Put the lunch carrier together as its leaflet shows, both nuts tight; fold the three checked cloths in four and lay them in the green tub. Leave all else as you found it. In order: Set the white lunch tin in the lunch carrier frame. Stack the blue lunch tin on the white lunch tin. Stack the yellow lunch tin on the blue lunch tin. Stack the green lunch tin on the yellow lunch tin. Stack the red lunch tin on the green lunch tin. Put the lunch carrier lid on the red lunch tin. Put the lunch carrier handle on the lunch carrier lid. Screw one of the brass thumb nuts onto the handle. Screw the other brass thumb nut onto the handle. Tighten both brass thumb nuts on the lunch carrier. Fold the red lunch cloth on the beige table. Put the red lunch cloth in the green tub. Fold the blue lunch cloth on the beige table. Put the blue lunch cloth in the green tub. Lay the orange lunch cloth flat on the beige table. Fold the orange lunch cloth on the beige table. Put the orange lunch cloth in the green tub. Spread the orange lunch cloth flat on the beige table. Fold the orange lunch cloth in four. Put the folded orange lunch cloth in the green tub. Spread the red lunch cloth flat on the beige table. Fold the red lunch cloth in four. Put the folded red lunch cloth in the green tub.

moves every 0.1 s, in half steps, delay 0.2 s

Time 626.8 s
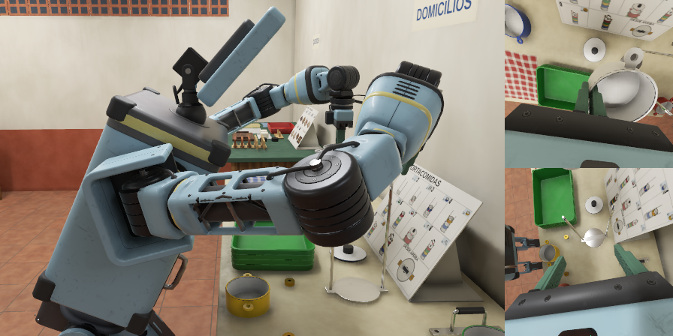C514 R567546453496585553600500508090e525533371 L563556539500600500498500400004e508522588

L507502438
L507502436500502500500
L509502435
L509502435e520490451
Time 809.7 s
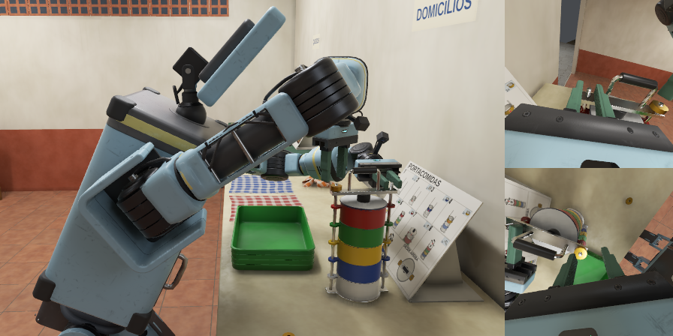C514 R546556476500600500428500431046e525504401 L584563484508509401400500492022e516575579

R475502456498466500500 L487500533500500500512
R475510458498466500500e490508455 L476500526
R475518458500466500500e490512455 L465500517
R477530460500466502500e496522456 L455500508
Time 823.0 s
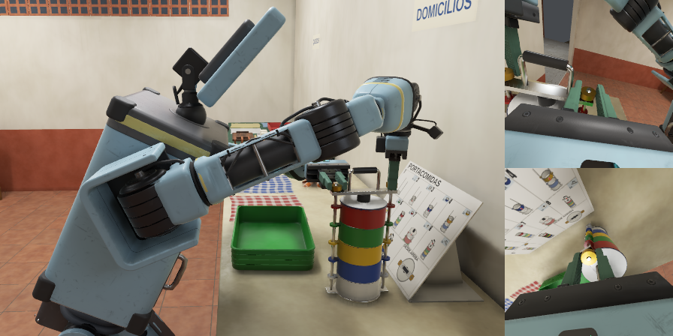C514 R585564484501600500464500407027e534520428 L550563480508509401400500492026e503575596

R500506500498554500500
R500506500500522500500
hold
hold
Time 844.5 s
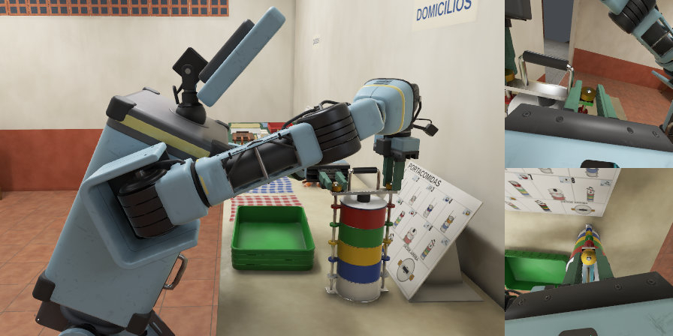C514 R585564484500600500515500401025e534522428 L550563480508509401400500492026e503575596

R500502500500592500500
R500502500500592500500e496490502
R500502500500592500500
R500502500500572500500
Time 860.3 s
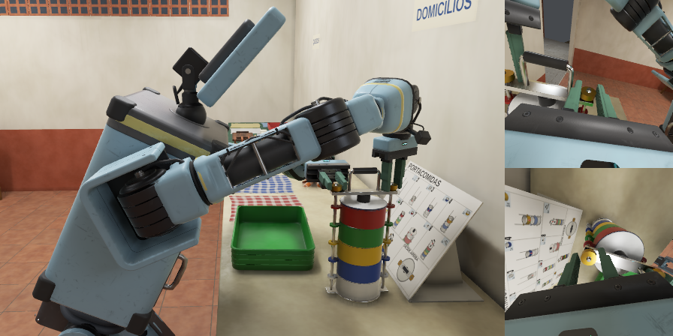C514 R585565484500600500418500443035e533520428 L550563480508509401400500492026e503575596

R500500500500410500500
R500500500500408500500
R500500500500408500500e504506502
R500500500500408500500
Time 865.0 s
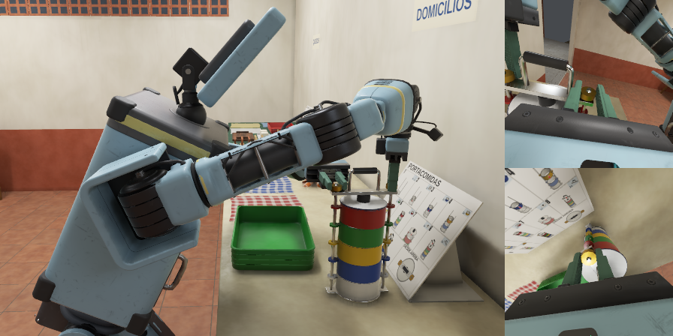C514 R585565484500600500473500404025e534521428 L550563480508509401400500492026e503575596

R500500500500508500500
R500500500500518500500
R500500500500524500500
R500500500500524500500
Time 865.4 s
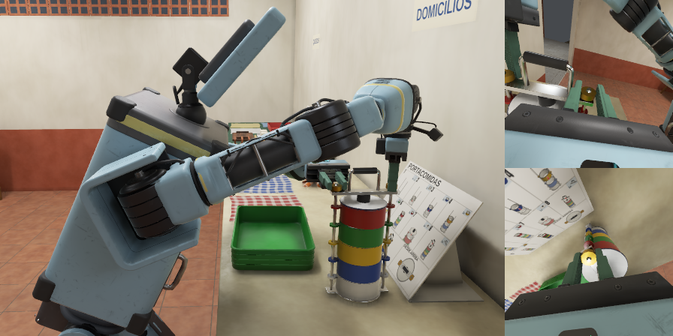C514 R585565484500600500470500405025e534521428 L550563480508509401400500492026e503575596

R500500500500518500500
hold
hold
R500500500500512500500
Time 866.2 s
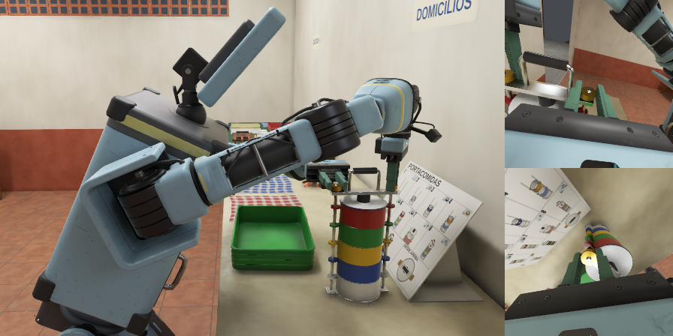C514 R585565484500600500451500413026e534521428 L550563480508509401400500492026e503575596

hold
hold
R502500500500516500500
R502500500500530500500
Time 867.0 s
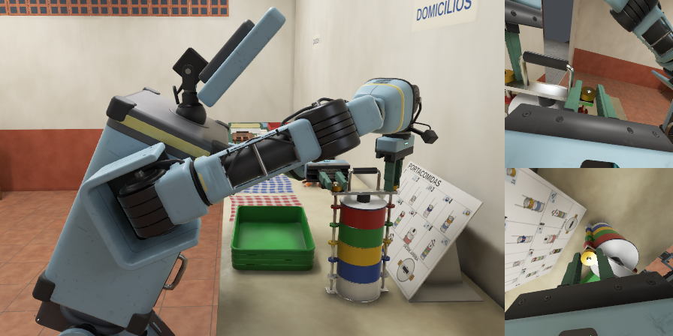C514 R585565484500600500432500427027e534520428 L550563480508509401400500492026e503575596

R500500500500518500500
hold
hold
hold
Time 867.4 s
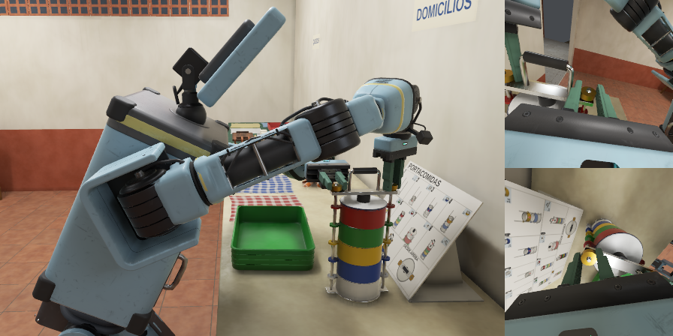C514 R585565484500600500420500440026e533520428 L550563480508509401400500492026e503575596

R500498500
hold
R500496500
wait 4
R500494500
R500492500
hold
hold
R500494500
R500496500500500500510 L500500500500500500510
L500500500500500500507
hold
hold
hold
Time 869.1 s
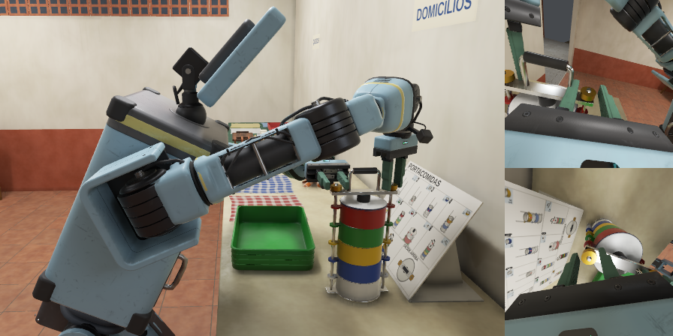C514 R585564484500600500420500440036e533520428 L550563480508509401400500492033e503575596

R500498500 L500500504
R500490500 L499500510
R500480502e493488509 L498500520
R500472502e491482513 L498500528
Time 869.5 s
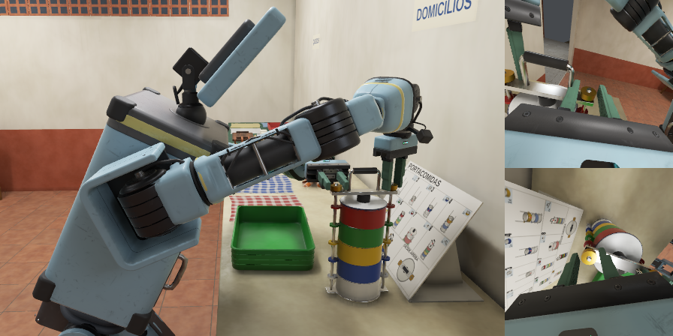C514 R585564484500600500420500440036e533520429 L550563480508509401400500492033e502575597

R498460502500494500500 L499500532
R498454500500488500500 L503500532
R498452498498482500500 L512500529
R498454500498476500500 L520500522
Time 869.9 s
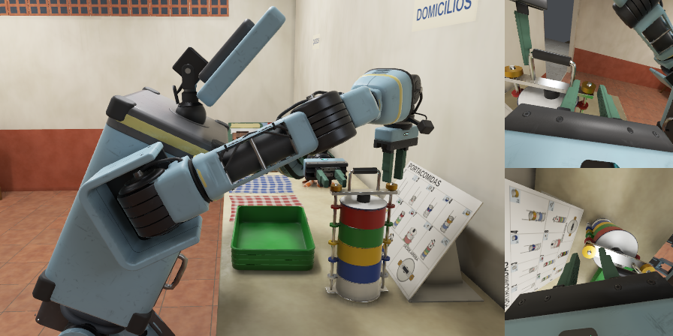C514 R585558484500600500421500439036e532517431 L550563486508509401400500492033e499576599

R494462500500472500500 L531500515
R488476499500470500500 L538500507
R482486499500466500500 L544498503
R478494498500464500500 L544498503e521496484
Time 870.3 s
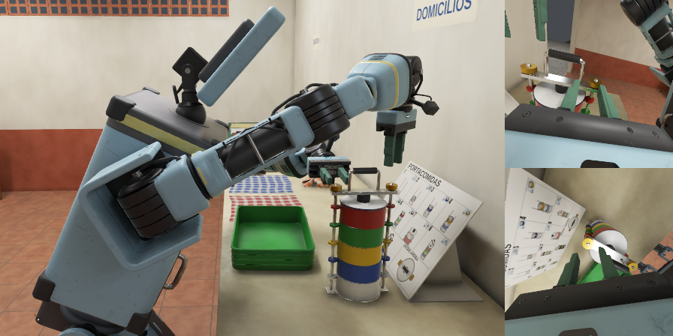C514 R584549484500600500433500426036e530514434 L554563491508509401400500492033e498577600

R476498498500462500500 L542500503e519494483
R474500498500462500500 L542502503
R474498498500462500500 L542498503
R474500498500462502500e498492478 L542500503
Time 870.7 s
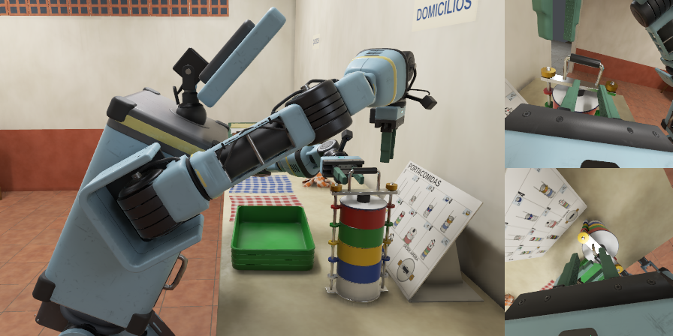C514 R579547484501600499459500409036e530512428 L564563492508509401400500492033e504577594

R474500498500464502500e497490482 L542500503
R474500498500464500500 L542500503
R476498498502464500500 L542500503
R476498498502464500500 L540498503
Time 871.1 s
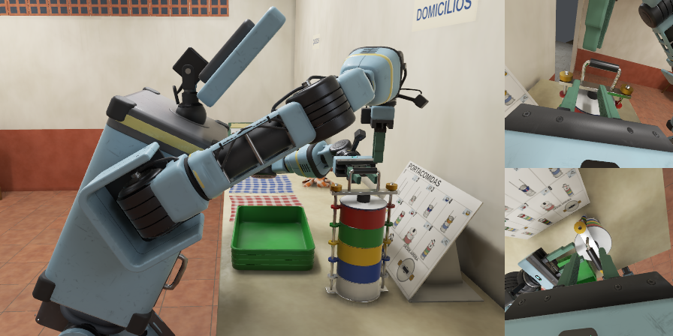C514 R573547483500600499486499401036e530510423 L574563493508509401400500492033e509577589

R476500498500464502500 L534500503
R474500500500462502500 L528500502
R474500500500462500500 L518500501
R476500498500464500500e497494486 L508500501
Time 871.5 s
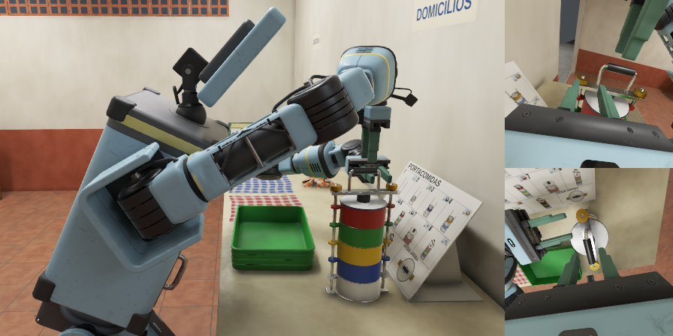C514 R569546483500600500510500401036e530510420 L581563493508509401400500492033e512576585

R476500498500464500500 L504500496
R474498498500464500500 L503500492e502494500
R474500498500462502500 L501500486
R474500498500462502500 L501500482
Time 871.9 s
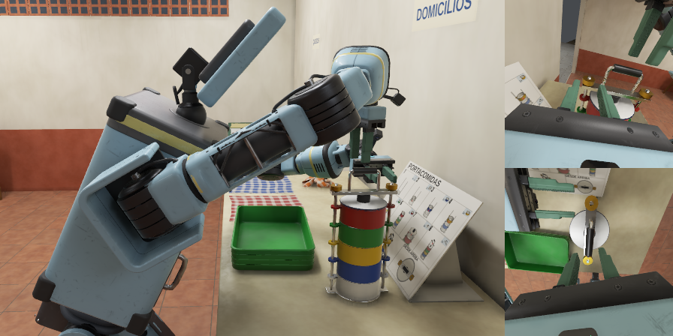C514 R563546483501600500538500407036e530510416 L584563493508509401400500492033e513576583

R474500500500462500500 L502500480
R474500498500462500500 L501500482
R476500498500464500500 L501500486
R478500498500466500500e499498490 L501500492
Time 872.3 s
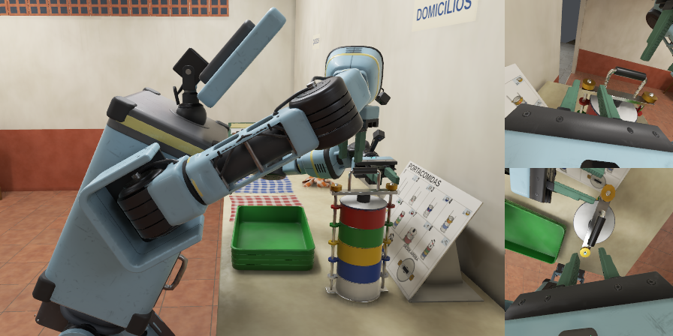C514 R557546482500600500566500425036e530511413 L584563489508509401400500492033e515575581

R480506498500468500500
R482514499500470500500
R488526499500476502500 L500502500
R494532500500482502500
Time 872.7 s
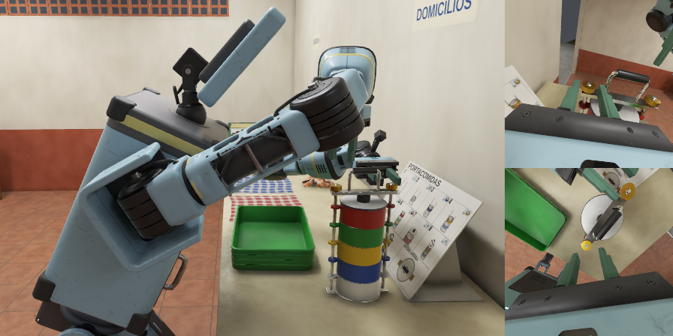C514 R553547482501600500581499441036e530511411 L584563488508509401400500492033e515575580

R498534500500486500500
R498532500500490500500
R500522500500494500500
R500514500
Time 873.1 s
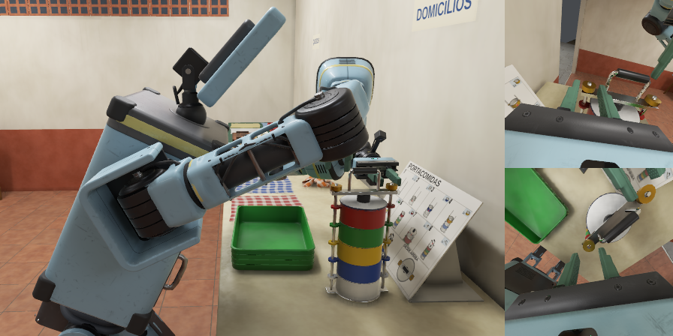C514 R551554482500600500590500455036e533516409 L584563488508509401400500492033e515575580

R500506500500498500500
hold
hold
hold
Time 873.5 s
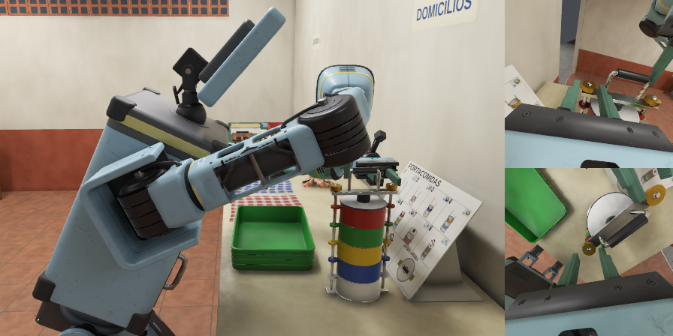C514 R551557482500600500591500458036e533517409 L584563488508509401400500492033e515575580

hold
R500502500
R500504500
hold
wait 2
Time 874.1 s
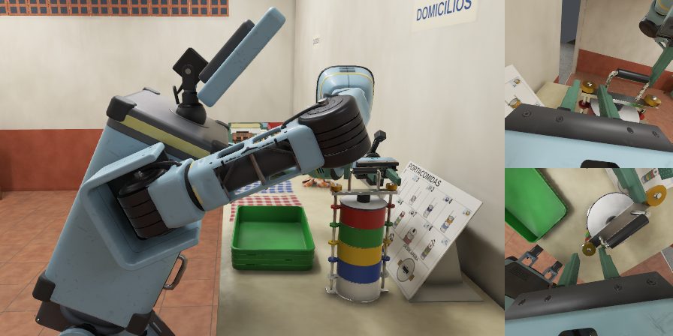C514 R551557482500600500591500458036e533518409 L584563488508509401400500492033e515575580

R500502500 L500500498
R500504500 L500500496
R500508500 L501500492
R500512500 L501500488
R500516500 L501500486
R500518500e500502496 L501500484
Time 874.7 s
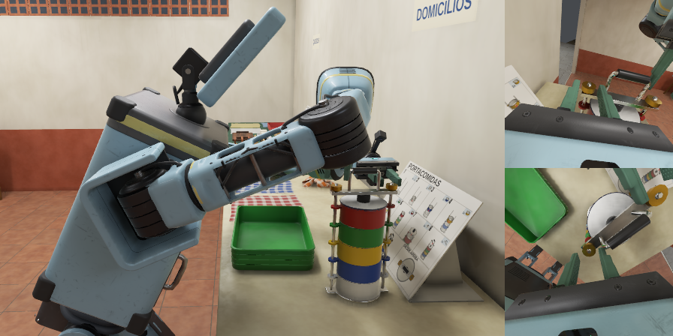C514 R551558482500600500591500458036e533518409 L584563487508509401400500492033e515575580

R500518500 L501500484
R500518500 L501500486
R500518500 L501500492
R500514500 L500500496
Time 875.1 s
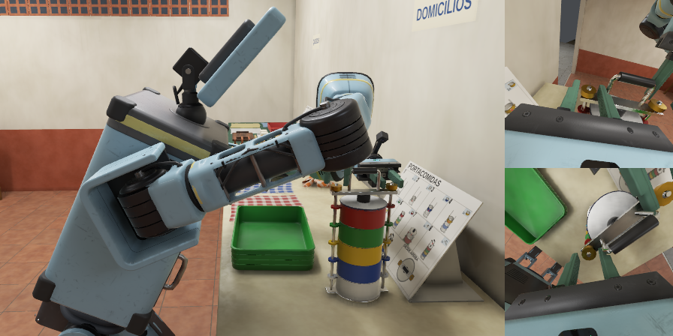C514 R551562482500600500591500458036e534519408 L584563483508509401400500492033e516575578

R500508500
R500504500
hold
R500502500500500500496 L500500500500500500496
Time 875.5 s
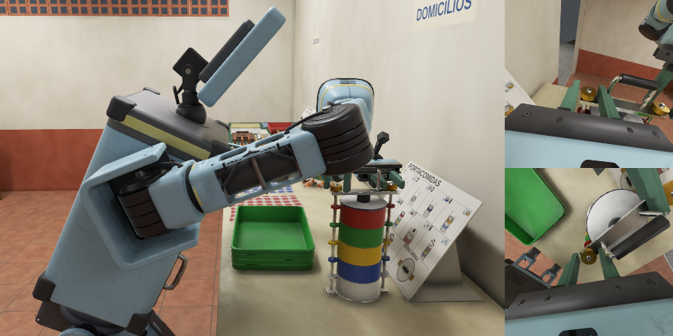C514 R551565482500600500591500458036e534521408 L584563482508509401400500492033e517575577

hold
R500500500
hold
R500498500500500500484
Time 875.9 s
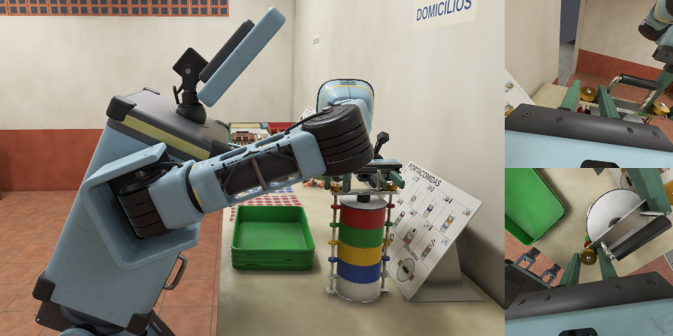C514 R551565482500600500591500458032e534521408 L584563482508509401400500492033e517575577

L500500500500500500486
hold
hold
hold
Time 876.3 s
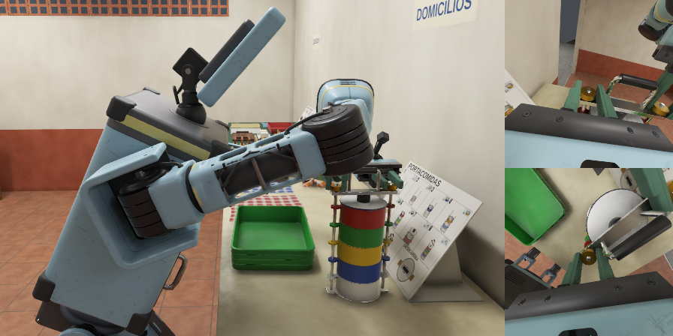C514 R551565482500600500591500458027e534521408 L584563482508509401400500492027e517575577

R500500500
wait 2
R500502500500520500500
R500502500500540500500
R500502500500546500500
R500502500500546500500e494486500
R500502500500548500500
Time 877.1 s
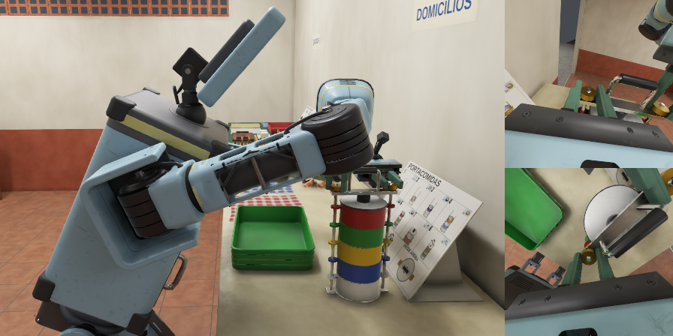C514 R551565482500600500581500442027e534520408 L584563482508509401400500492027e517575577

R500502500500546500500
R500502500500528500500
hold
hold
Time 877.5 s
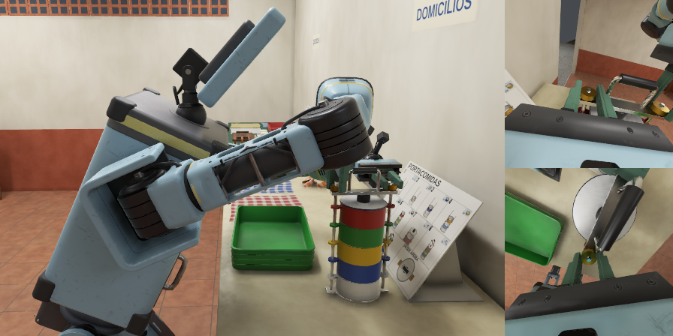C514 R551565482500600500561500421027e533518408 L584563482508509401400500492027e517576577

R500502500500520500500
R500502500500540500500
R500502500500548500500
R500502500498548500500e494486502
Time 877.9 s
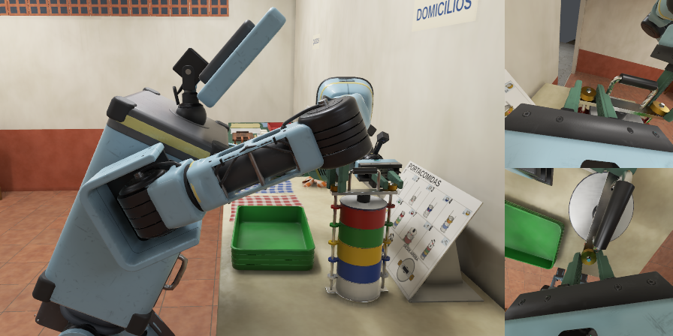C514 R551565482500600500549500413027e533517408 L584563482508509401400500492027e517576577

R500502500498546500500
R500502500498544500500
R500502500498528500500
hold
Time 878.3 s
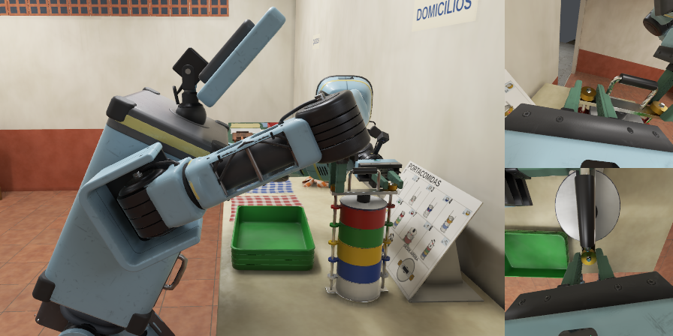C514 R551565482500600500517500401027e532515408 L584563482508509401400500492027e517575577

hold
R500502500500516500500
R500502500500528500500
R500502500498532500500
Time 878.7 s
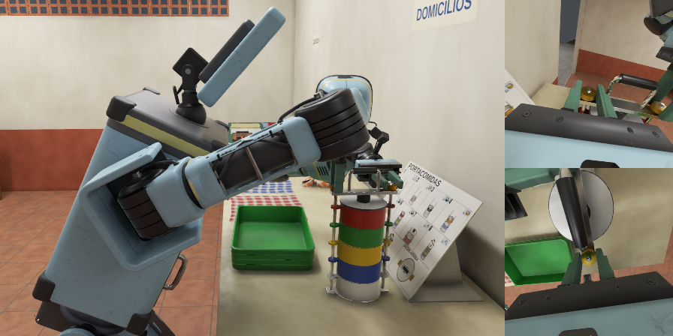C514 R551565482500600500508500400027e532515408 L584563482508509401400500492027e517575577

R500502500498532500500e494486504
R500502500500532500500
R500502500500530500500
R500502500500520500500
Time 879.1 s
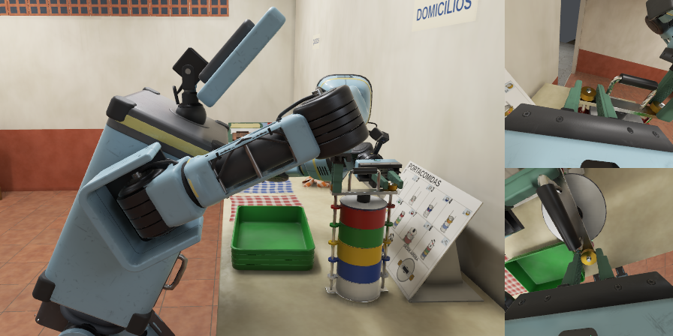C514 R551565482500600500488500401027e531513408 L584563482508509401400500492027e517575577

hold
hold
R500502500500514500500
R500502500500528500500
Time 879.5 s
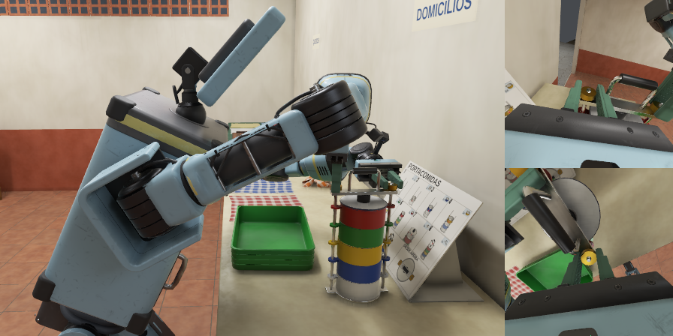C514 R551565482500600500474500403027e531512408 L584563482508509401400500492027e517575577

R500502500500532500500
R500502500500532500500
R500502500500532500500
R500502500500532500500e494488504
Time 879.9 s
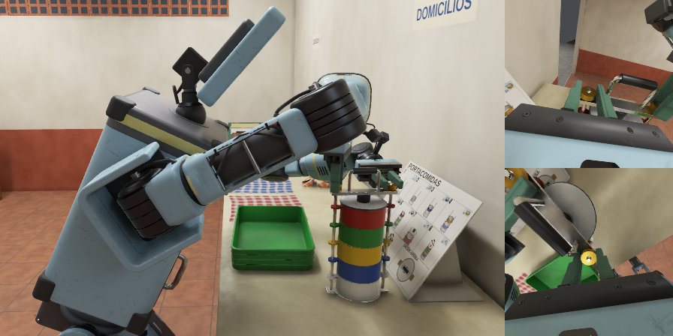C514 R551565482501600500458500409027e530511408 L584563482508509401400500492027e517575577

R500502500500520502500
hold
hold
R500502500498516500500
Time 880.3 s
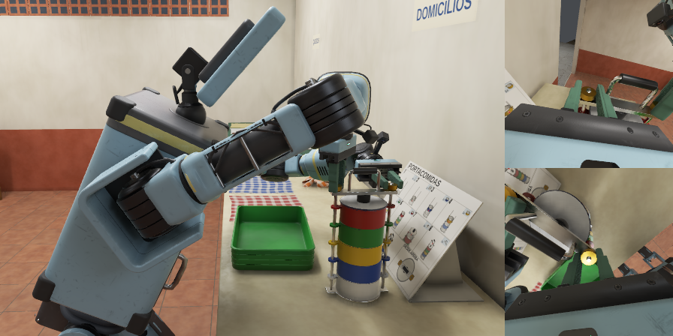C514 R551565482500600500443500418027e529510408 L584563482508509401400500492027e517575577

R500502500498528500500
R500502500500532500500
R500502500500534500500
R500502500500534500500
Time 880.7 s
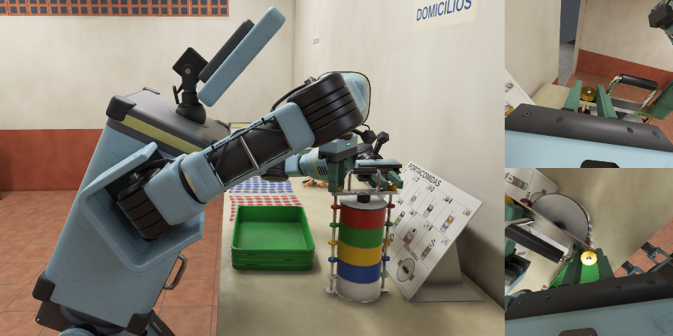C514 R551565482501600500433500425027e529509409 L584563482508509401400500492027e517575577

R500502500500530500500
R500502500500520500500
hold
hold
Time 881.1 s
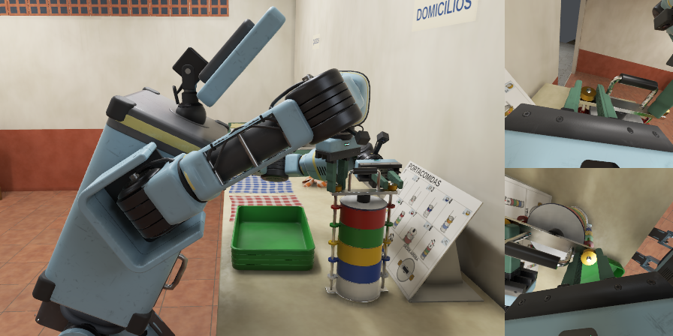C514 R551565482501600500419500441027e528508409 L584563482508509401400500492027e517575577

hold
R500502500500502500510
R500502500500502500508
hold
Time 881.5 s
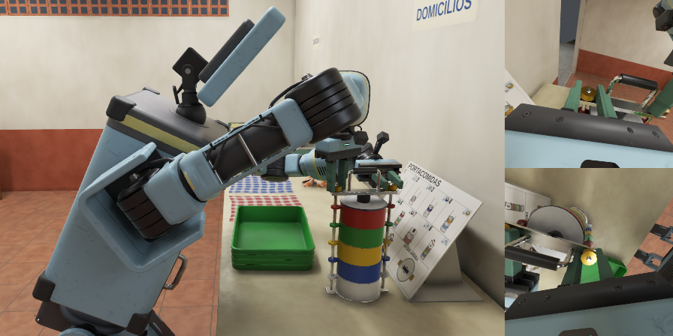C514 R551565482500600500418500442031e528508409 L584563482508509401400500492027e517575577

hold
R500498500500494500500
R500498500500462500500e502504500
R502500500500426500500
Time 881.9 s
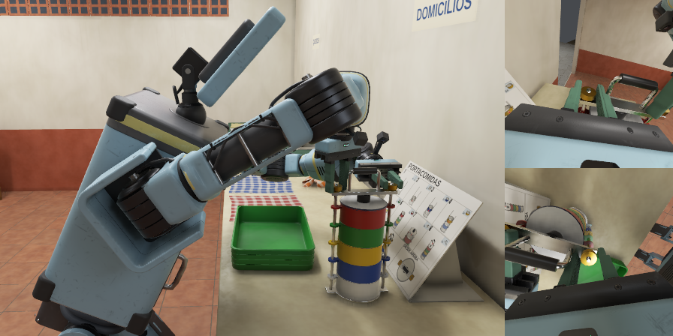C514 R551566482500600500418500443035e528508409 L584563482508509401400500492027e517575577

R502500500500410500500
R500500500500408502500e512522497
R500500500500408502500
R500500500500408500500
